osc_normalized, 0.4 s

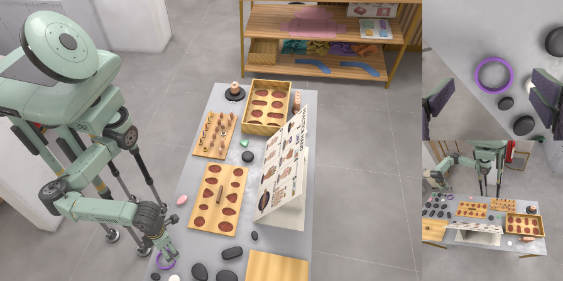R 580 -341 88, 0 1 -100, 87 -49 0, 96. Base. Camera 974 -631 1125, -30 58 -75, 93 36 -10

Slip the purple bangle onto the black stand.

[0.000, -0.020, -0.178, 0.000, 0.000, 0.000, -0.60, 0.000, 0.000, 0.000]
